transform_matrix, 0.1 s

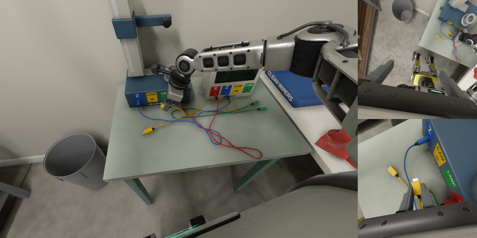R 519 -102 77, 13 35 -93, 94 -35 0, 18. L 357 189 607, 0 0 -100, 0 -100 0, 110. Base. Head -18 52. Camera 112 -23 518, 59 -19 -79, -31 -95 0
right matrix: 0.321 0.938 0.134 0.519 0.869 -0.348 0.353 -0.102 0.377 0.003 -0.926 0.077; gripper: 0.018
left matrix: 1.000 0.002 0.000 0.357 0.002 -1.000 -0.002 0.189 0.000 0.002 -1.000 0.607; gripper: 0.110
base: 0.000 0.000 0.000
head: -0.313 0.907

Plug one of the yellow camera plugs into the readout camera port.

right matrix: 0.452 0.873 0.182 0.510 0.809 -0.487 0.329 -0.136 0.376 -0.001 -0.927 0.089; gripper: 0.000
left matrix: 1.000 0.002 0.001 0.357 0.002 -1.000 -0.001 0.189 0.001 0.001 -1.000 0.607
head: -0.311 0.904
